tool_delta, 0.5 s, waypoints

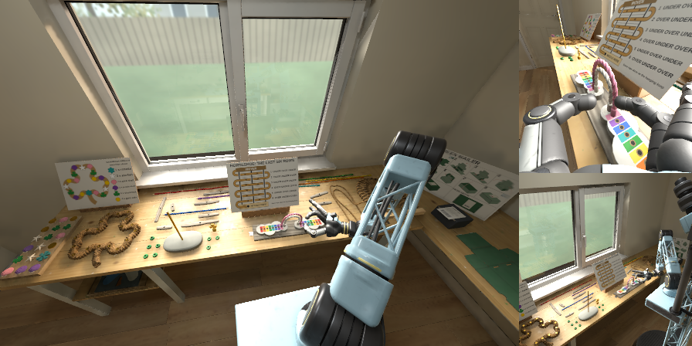R 247 801 545, -91 21 35, 36 0 93, 28, tips 0 -27 158, 30 125 157, 0 24 160, -30 124 157. Base. Camera 906, 0 65 76, 100 0 0

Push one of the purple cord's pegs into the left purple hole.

R616432509554487482499t500500500i500500500m500500500r500500500
